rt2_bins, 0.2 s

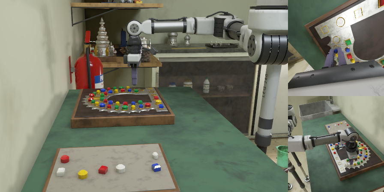R 562 -448 77, 0 0 -100, 25 97 0, 13. Base. Camera 743 753 364, -17 -94 -28, -98 18 1

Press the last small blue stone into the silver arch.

0 128 129 122 128 128 128 255 128 128 128
